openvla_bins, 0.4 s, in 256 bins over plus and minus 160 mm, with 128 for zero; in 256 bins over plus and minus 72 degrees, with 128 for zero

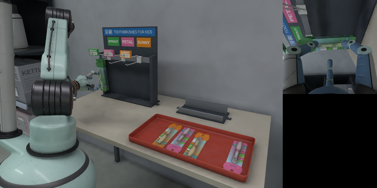R -282 -93 1208, 53 -30 80, -42 72 55, 70, tips 0 -43 146, 37 21 146, -37 21 146. Base. Camera 493, -3 -94 -34

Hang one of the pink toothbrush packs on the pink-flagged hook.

128 128 128 128 128 128 126 128 128 128 128 128 128 128 128 128 81 105 128
